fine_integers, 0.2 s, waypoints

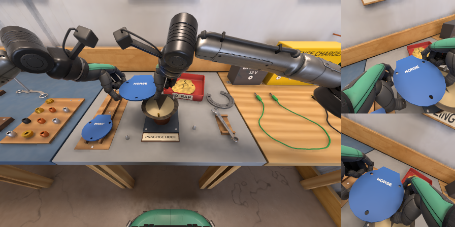R 509 47 130, 1 27 -96, 100 -2 0, 20, tips 17 22 106, 17 72 108, 6 43 74, -10 40 67, -21 39 60. L 507 159 130, 1 -40 -92, -100 0 -1, 20, tips 17 -22 106, 17 -72 108, 6 -44 74, -10 -41 66, -22 -39 60. Base. Head 0 34. Camera 183 0 373, 68 0 -73, 0 -100 0
50881,4720,12967,-20960,-20571,-2909,2022,1664,2248,10614,1672,7199,10753,634,4342,7415,-988,4030,6653,-2107,3915,5950,50742,15879,13045,19934,-20039,4292,2041,1710,-2228,10644,1662,-7176,10813,598,-4362,7406,-977,-4055,6630,-2154,-3865,6000,0,0,0,-14,5997

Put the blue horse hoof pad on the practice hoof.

49579,1894,12789,-20828,-20784,-2794,1963,1677,2262,10608,1658,7124,10772,634,4348,7477,-994,4049,6654,-2155,3930,5959,49444,13051,12867,19920,-20041,4291,1982,1678,-2257,10636,1663,-7174,10713,600,-4364,7416,-981,-4014,6664,-2137,-3866,6008,4,5,-1,-8,6002
